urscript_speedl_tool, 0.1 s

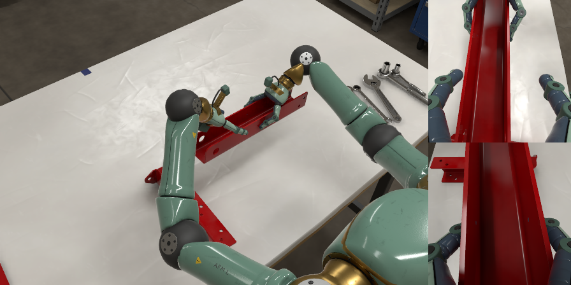R 137 870 889, -61 62 -49, -63 -1 78, 42, tips 0 -25 96, 0 28 97. L 79 817 826, 58 66 48, 64 0 -77, 64, tips 0 39 97, 0 -36 98. Camera 1043, 4 73 68, 100 -5 0

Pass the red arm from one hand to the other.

speedl(in_tool([0.000, 0.000, 0.000, 0.00, 0.00, 0.00]), a=5) # right
rq_move(170) # right
set_thumb([0.000, 0.000, 0.000]) # right
set_index([0.000, 0.000, 0.000]) # right
speedl(in_tool([0.038, -0.027, 0.041, -0.04, -0.09, 0.03]), a=5) # left
rq_move(36) # left
set_thumb([0.000, 0.000, 0.000]) # left
set_index([0.000, 0.000, 0.000]) # left
